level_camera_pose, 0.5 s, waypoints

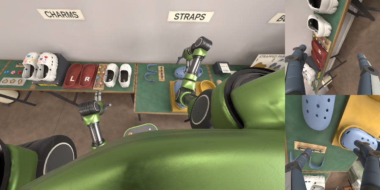R 337 650 544, -7 98 -21, 38 -17 -91, 109, tips 0 -64 145, 12 63 147, -12 62 147. L -310 685 254, -18 66 73, 16 75 -64, 126, tips 0 75 145, 12 -74 147, -12 -74 147. Base. Camera 1620, 0 92 40, 100 0 0
R584662386493598479538483409109t500500500i500500500m500500500 L423671314482566573516575436126t500500500i500500500m500500500 B500500500

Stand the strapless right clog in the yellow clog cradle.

R615666400476597500497499400109
